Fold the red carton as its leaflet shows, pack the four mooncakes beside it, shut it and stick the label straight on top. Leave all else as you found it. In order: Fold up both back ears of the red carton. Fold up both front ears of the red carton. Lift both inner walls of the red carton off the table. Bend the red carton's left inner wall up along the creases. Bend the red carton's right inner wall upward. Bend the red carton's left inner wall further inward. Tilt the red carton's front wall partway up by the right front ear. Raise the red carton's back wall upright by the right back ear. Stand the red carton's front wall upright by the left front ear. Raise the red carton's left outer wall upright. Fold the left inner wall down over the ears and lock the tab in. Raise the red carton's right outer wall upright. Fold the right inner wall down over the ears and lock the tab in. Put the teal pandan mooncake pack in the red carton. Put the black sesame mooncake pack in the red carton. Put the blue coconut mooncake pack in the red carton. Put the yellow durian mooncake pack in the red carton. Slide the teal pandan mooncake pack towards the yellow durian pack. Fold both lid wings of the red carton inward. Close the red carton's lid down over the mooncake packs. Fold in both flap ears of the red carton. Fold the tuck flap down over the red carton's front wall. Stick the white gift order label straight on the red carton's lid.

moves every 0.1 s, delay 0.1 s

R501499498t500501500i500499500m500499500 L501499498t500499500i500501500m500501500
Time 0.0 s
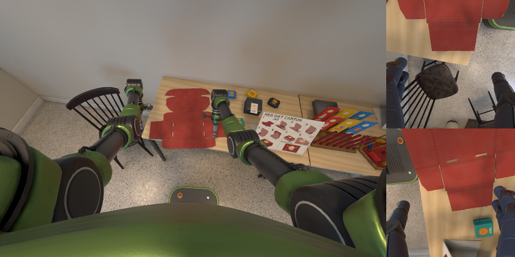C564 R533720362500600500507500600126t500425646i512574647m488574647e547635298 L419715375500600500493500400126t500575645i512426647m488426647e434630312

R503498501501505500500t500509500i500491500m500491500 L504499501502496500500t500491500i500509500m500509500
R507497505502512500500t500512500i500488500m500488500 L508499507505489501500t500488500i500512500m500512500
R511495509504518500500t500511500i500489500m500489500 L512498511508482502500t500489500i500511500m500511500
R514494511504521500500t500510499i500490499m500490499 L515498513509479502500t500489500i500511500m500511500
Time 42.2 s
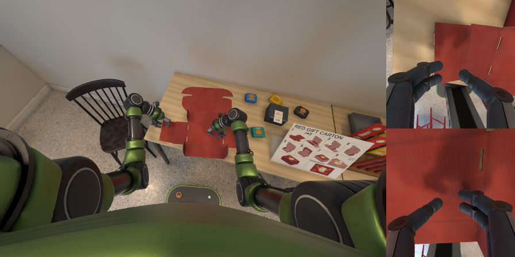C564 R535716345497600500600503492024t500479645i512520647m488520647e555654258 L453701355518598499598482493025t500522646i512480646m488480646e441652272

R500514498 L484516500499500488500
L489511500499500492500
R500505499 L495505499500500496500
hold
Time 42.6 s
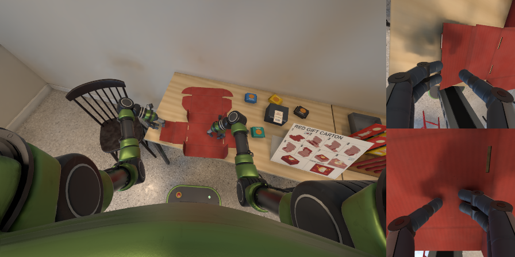C564 R534720345495600501600505492024t500479645i512520646m488520646e555654258 L448706356533594497594467493025t500522646i512480646m488480646e437651276

Ri500501501
Rm500501501
Ri500502501
L500500500
L500502500
Ri500502502m500501502 L500514500500500498500
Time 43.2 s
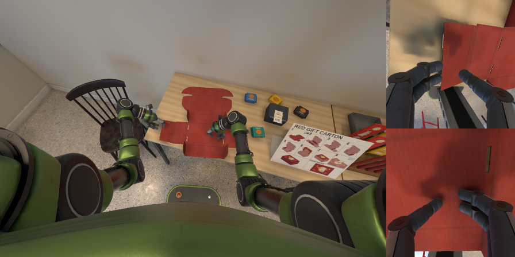C564 R534721346495600501600505492024t500479645i512520646m488520646e555654259 L448707356534594498594466493025t500522646i512480646m488480646e437651276

L500526500499500497500
L501533500499500497500
Ri500503502 L503531499500500498500
L507521499
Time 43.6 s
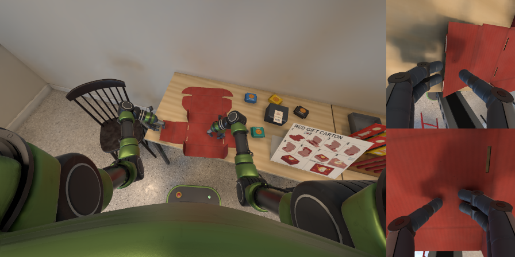C564 R534720346495600501600505492024t500479645i512520646m488520646e555654259 L448714356537593497593463493025t500522646i512480646m488480646e436650279

L511509499
Rm500502501 L514501499
L516498498500500501500
L516491498500500504500
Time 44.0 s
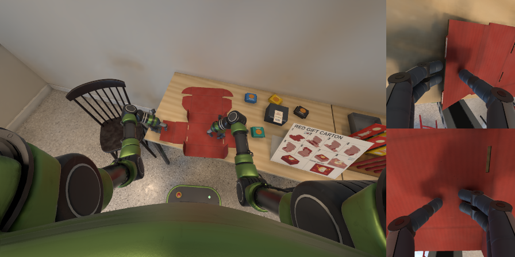C564 R534720346495600500600505492024t500479645i512520647m488520647e555654259 L451719356538593497592462493025t500522646i512480646m488480646e437650279

L516483498500500507500
Ri500503501 L518476498501500508500
L521474498501500507500
L526476498500500505500
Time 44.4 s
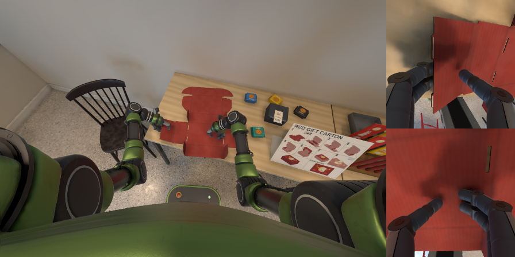C564 R534720346495600501600505492024t500479645i512520647m488520647e555654259 L456714355531595498595469493025t500522646i512479646m488479646e440652275

Ri500504502m500502502 L530478498500500503500
L534484497i500501500
L536489497500500499500
L537497497500500497500i500502500m500502500
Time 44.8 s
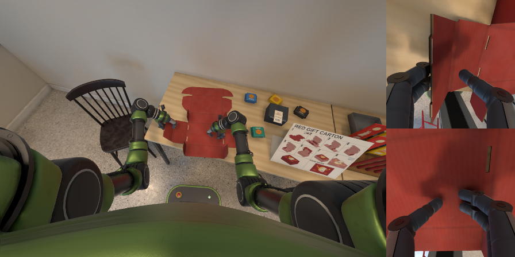C564 R534720346495600500600505492025t500479645i512520647m488521647e555654259 L465707355526596498596473493026t500522646i512478646m488478647e443653272

L537504497500500496500
L535512496500500495500i500503500m500504500
Ri500503501m500501501 L532518496499500495500i500504500
L526522497499500495500i500504500
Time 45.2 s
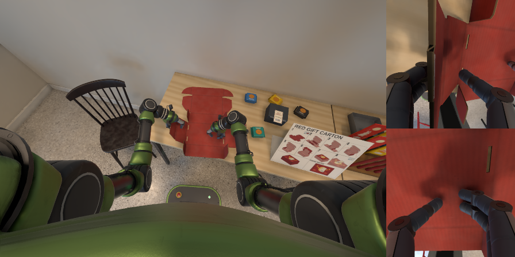C564 R534720346496600500600504492025t500479645i512521647m488521647e555654259 L477707354530596498595470493027t500522646i512478647m488478647e445653271

L519521498m500504499
Ri500504501 L504507499501500499500
L491492499501500502500i500505499
L481482500500500505500i500507498m500507498
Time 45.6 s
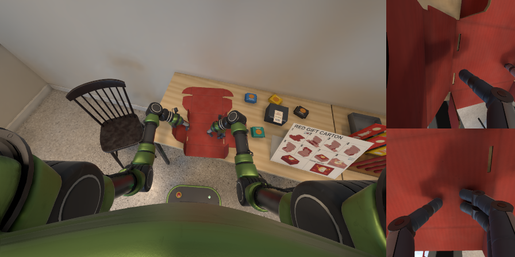C564 R535720346496600501600504492026t500479645i512522647m488522647e555654259 L484713354533594498594467493028t500522646i512476648m488476648e446653271

L473478501500500508500
Ri500502501m500500501 L469484502501500510500
Ri500502501m500500501 L466494502501500512500i500502499
L466506502501500514500
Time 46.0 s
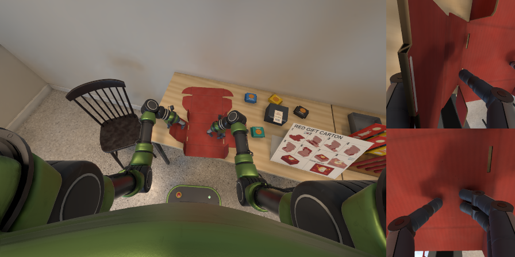C564 R534720346495600500600505492025t500479645i512521647m488521647e555654259 L475707354526597498596474492023t500522646i512482646m488482646e445653270

Ri500501501 L469513502501500515500i500500499m500499500
Rm500499501 L479512502501500511500i500498500m500498500
Li500497501m500497501
hold
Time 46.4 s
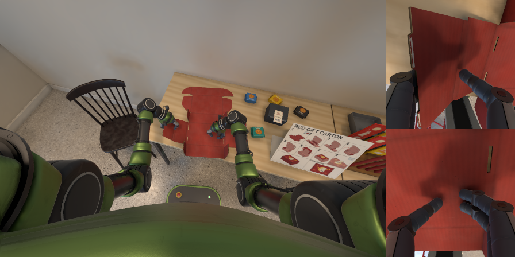C564 R534720346496600500600504492025t500479645i512521647m488521647e555654259 L465710355510599499599489492022t500522646i512482646m488482646e444653270

hold
hold
Ri500501501
hold
L500500500
hold
Rm500499501
Ri500500501 L500500500
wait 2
Rm500498500 Lt500495500i500505500m500505500
hold
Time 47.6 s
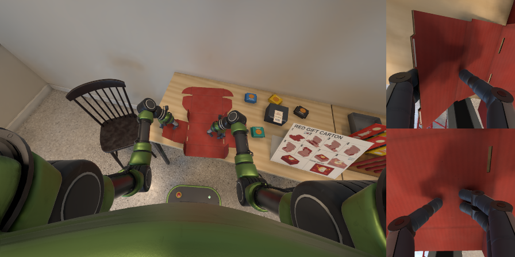C564 R534720346496600501600504492025t500479645i512521647m488521647e555654259 L464711355509600500599491492024t500522646i512480647m488480647e444653271

Lt500495500i500505500m500505500
Lt500495500i500506500m500506500
Lt500495500i500505500m500505500
Lt500495500i500506500m500506500
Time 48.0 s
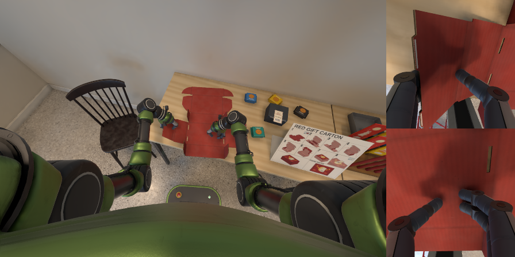C564 R534720346496600501600504492025t500479645i512521647m488521647e555654259 L464711355509600500599491492013t500516646i512486647m488486647e444653271

Lt500501500i500500499m500506500
Lt500497498i500502499m500502499
L500500500t500492496i500505497m500504497
Lt500486494i500509496m500506496
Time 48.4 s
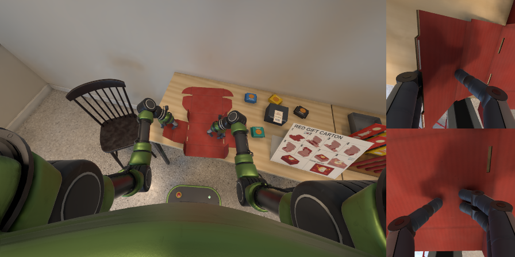C564 R534720346496600501600504492025t500479645i512521647m488521647e555654259 L464711355509600500599491492007t500514645i512489646m488491647e444653271

L504498500500500504500m500506497
L512494499500500511500i500506498
L519491498501500517500m500506498
L524490497502500520500t500493497i500507498
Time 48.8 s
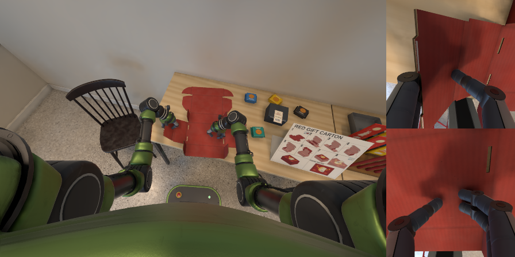C564 R535720346496600501600504492024t500479645i512520647m488520646e555654259 L466710355502600499600498492000t500508643i512491645m488491645e445653271

L525490497502500520500t500495498i500509497m500508497
L526490497502500519500t500497499i500510496m500509496
Rm500500501 L525489497501500516500
L523488497501500513500
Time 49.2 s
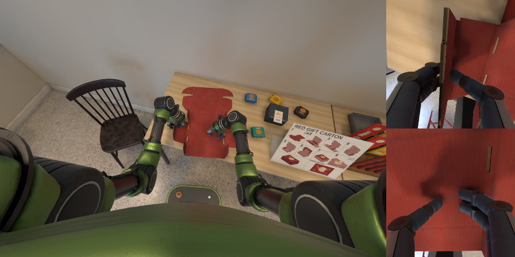C564 R535720346496600501600504492024t500479645i512520647m488520647e555654259 L473706355479598502597521492000t500506642i512491645m488491645e449653271

Ri500501500 L522487498500500509500m500509497
L521487498500500507500
L522488498500500506500m500508497
Ri500501501 L522488497500500505500
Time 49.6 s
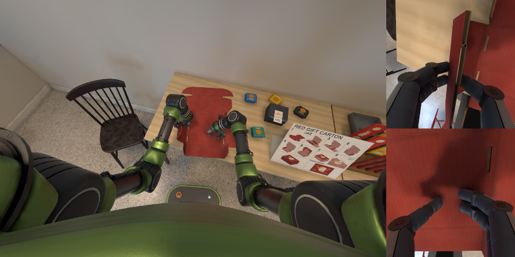C564 R534720346496600501600505492024t500479645i512520646m488520646e555654259 L480701354467595503594533493000t500507643i512492645m488492645e453652273

L518490498500500504500
L511494499
Rm500501501 Lt500494498
Lm500506498
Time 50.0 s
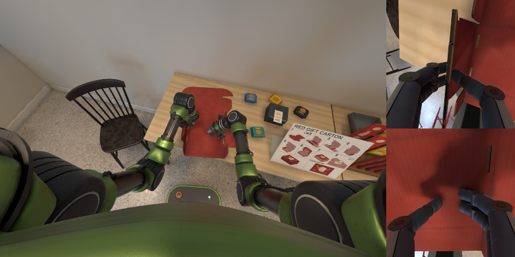C564 R534720346495600500600505492024t500479645i512520646m488519646e555654259 L485698353463593503593537493000t500508643i512493645m488492645e455651274

Ri500502501
Rm500502501
L499495499500500498500t500497499i500505498m500503499
L497489499500500493500t500500499i500501500m500500499
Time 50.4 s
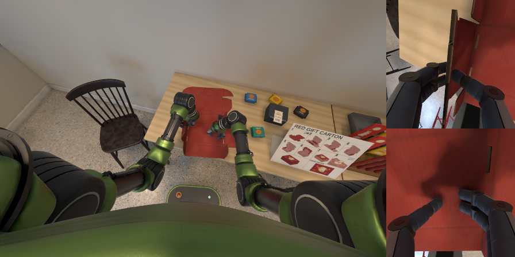C564 R534720346495600501600505492024t500479645i512520646m488520646e555654259 L485698353463593503593537493000t500508644i512493645m488492646e456651275

R503499498 L497484499500500489500t500502500i500499500m500498500
R508491499500500502500 L501483498499500487500t500503500i500497500m500497500
R514480499 L508486497499500487500t500503500i500496500m500496500
R519469500500500503500 L514489496499500487500t500508501i500490500m500491500
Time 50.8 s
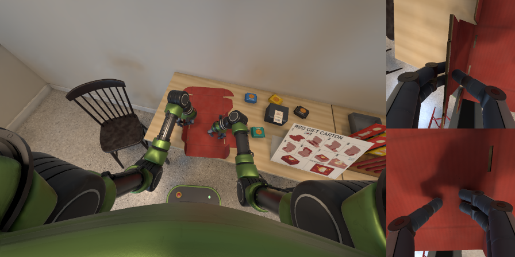C564 R536719345494600500600506492025t500479645i512521647m488521647e555654258 L485693353475597502596525492003t500511644i512490646m488490646e454652273

R525465500i500499500m500500499 L519493494499500488500t500517501i500481500m500483500
R530466500500500502500 L523496493499500488500t500525502i500476501m500476501
R536470501 L529501492499500490500t500529501i500472501m500472501
R543474501 L535507491499500491500t500530500i500466499m500470500
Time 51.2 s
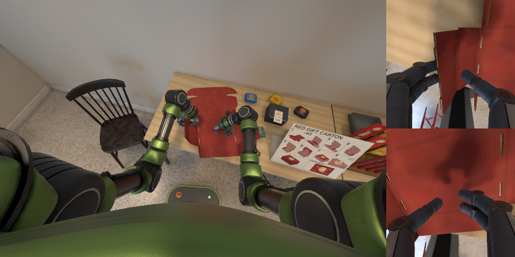C564 R544708346492600501599508492025t500479645i512521647m488521646e556654258 L492691351489599501599511492042t500530645i512470646m488472646e453652272

R548478501 L540513491499500493500t500529500i500459496m500471500
R552481501 L541517491500500494500t500528500i500459493m500475500
R552486500 L535523492500500495500t500520501i500480499m500478500
R550493499 L525532493500500496500t500511500i500494501m500484499
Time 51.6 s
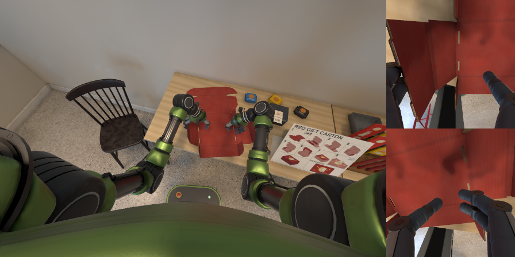C564 R561700346491600501599509492025t500479645i512520647m488521646e560653261 L506695348497600500600503492117t500565646i512425643m488438647e455652272

R547500497 L514542495t500507499i500504503m500487498
R543505496 L506548497i500504503m500490498
R537509496 L501549499i500504502m500498500
R528512497 L499544499i500503502m500504501
